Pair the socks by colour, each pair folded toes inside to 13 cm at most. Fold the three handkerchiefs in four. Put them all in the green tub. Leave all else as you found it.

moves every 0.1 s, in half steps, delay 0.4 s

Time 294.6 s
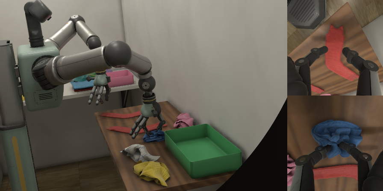C516 R494664668505600502405505470017t500482644i523603629m500517646r477602629e469560604 L431649767500600499548501588030t500525645i523397629m500477647r477400631e397548826

R495494497t500499500m500499500
R493490496t500506499i500497502m500492498r500498502
R490486497t500510497i500494505m500487496r500496504
R490484497t500510497i500494505m500488496r500494505
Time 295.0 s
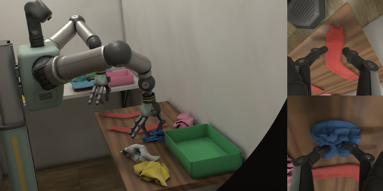C516 R494663668504600502405505470028t500476645i523603629m500522647r477602629e469560604 L431649767500600499548501588030t500525645i523397629m500477647r477400631e397548826

R490480497t500498501i500503498m500504502r500502499
R492478498t500491502m500512503
R496480499499502502500t500494502m500508503
R498480501499504502500t500496501m500505501
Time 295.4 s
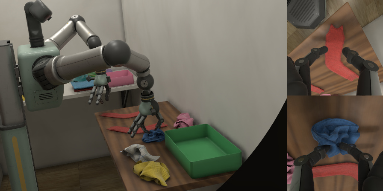C516 R492661667505600502405505470010t500483643i523598633m500511644r477599632e468559603 L431649767500600499548501588030t500525645i523397629m500477647r477400631e397548826

R499480502499504502500
R499478502499504504500t500496500m500504500
R500478500499506504500m500503500
R498478499
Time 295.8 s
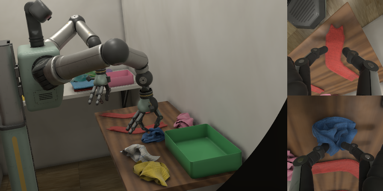C516 R491657667504600501404504472025t500477645i523602629m500521647r477602629e467557602 L431649767500600499548501588030t500525645i523397629m500477647r477400631e397548826

R498478499499504502500
R498476499499506504500t500497500m500503500
R499476502t500494500m500506500
R499482502499504502500t500491500m500509500
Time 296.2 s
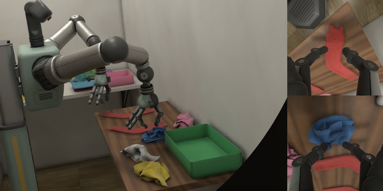C516 R492652667502600501403502475032t500474645i523602629m500524647r477602629e466555602 L431649767500600499548501588030t500525645i523397629m500477647r477400631e397548826

Rt500489500m500511500
R498498499t500491500m500509500
hold
hold
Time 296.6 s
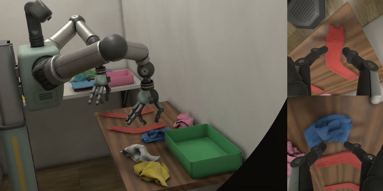C516 R492648667500600500402500478042t500469645i523602630m500529647r477602629e466554603 L431649767500600499548501588030t500525645i523397629m500477647r477400631e397548826

Rt500501500m500499500
R497504497m500498500
R495510495500504500500t500505499i500499501m500492499r500497502
R494516492500506500500t500503500i500500499m500497500r500501500
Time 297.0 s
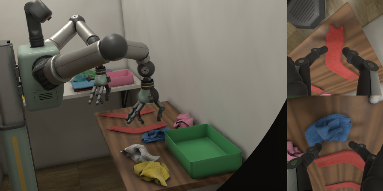C516 R492648667499600500402499479059t500461645i523602630m500538647r477602629e466554603 L431649767500600499548501588030t500525645i523397629m500477647r477400631e397548826

R494520492500506500500t500505500m500496500r500501499e502506501
R496524493500508500500t500507500m500495500
R495526495501508498500t500510500m500493500
R497530497501506498500t500512500m500491500
R497530497500504500500t500505500m500495500
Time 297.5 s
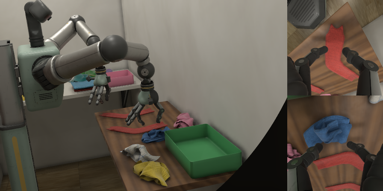C516 R491651666499600500402499482050t500465645i523600632m500533647r477602630e466555602 L431649767500600499548501588030t500525645i523397629m500477647r477400631e397548826

R499528498t500505500m500495500
R498526499t500501500m500499500
R498524499t500504499i500503497m500494498r500499501
R498518499t500501500i500504496m500499500r500501500
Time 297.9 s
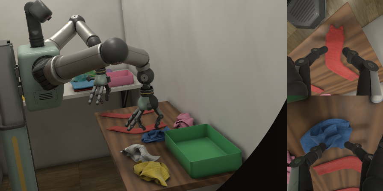C516 R490657665499600500401500487033t500475645i523598633m500525647r477602629e467558602 L431649767500600499548501588030t500525645i523397629m500477647r477400631e397548826

R498510499m500499500
Rt500503499i500504497m500495499r500498502
Rt500501500i500505496m500500501r500499500
Rm500499500
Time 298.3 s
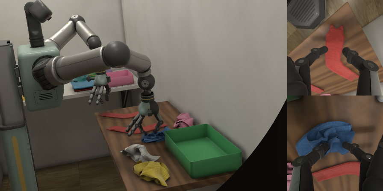C516 R491663665499600500401499487025t500478645i523598633m500521646r477602629e468561602 L431649767500600499548501588030t500525645i523397629m500477647r477400631e397548826

Rt500504499i500501499m500495498r500500499
Rt500508498i500496503m500489496r500498502
Rt500508498i500493506m500489497r500496503
Rt500505499i500493506m500494499r500495504
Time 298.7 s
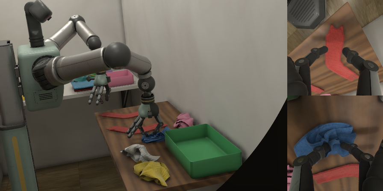C516 R491664665499600500401499487023t500479644i523601631m500519646r477600631e468561602 L431649767500600499548501588030t500525645i523397629m500477647r477400631e397548826

Rt500502500i500495503m500499501r500495504
R498500501i500498501m500502502
Rt500499501m500503502r500500499
R498500499i500499501r500503498
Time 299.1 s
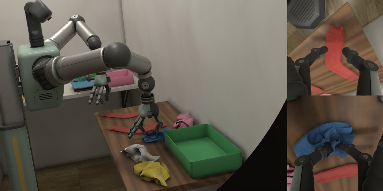C516 R491664665499600500401499487007t500485643i523595636m500509643r477595636e468561602 L431649767500600499548501588030t500525645i523397629m500477647r477400631e397548826

R498500499i500499500m500502501
R498502499t500500501i500502498r500501499
Ri500504497r500503497
Ri500506496r500505496
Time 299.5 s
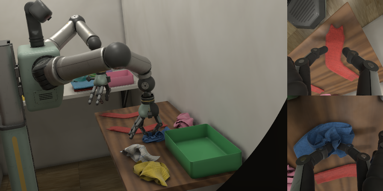C516 R491664665499600500401499487008t500486643i523591638m500511645r477591638e468561602 L431649767500600499548501588030t500525645i523397629m500477647r477400631e397548826

Ri500505497
Ri500504497r500506495
Rr500504497
Ri500502498
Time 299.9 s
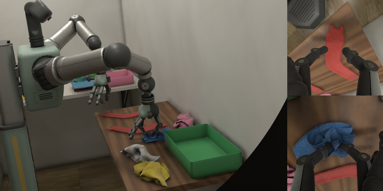C516 R491664665499600501401499487009t500485644i523593636m500512646r477593637e468562602 L431649767500600499548501588030t500525645i523397629m500477647r477400631e397548826

hold
Ri500505496
Rr500501499
R496500499
